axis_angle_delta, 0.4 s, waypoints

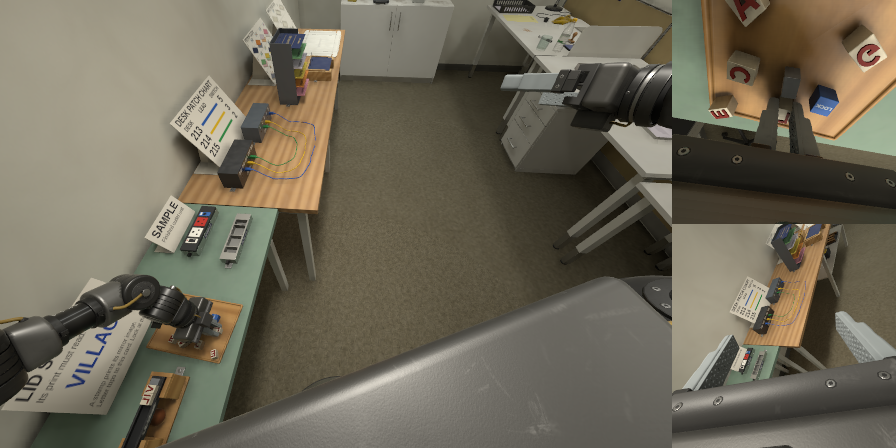R 419 -454 639, 91 18 -36, 4 -93 -37, 110. L 439 255 25, -11 -24 -97, 92 -40 0, 13. Camera 121 -24 844, 57 -19 -80, -32 -95 0

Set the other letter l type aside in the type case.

right position: 0.0 0.0 0.0; rotation: 0.11 -0.09 -0.99 0.1
left position: 0.1 0.0 1.4; rotation: 0.48 -0.88 -0.04 0.7; gripper: 1.0
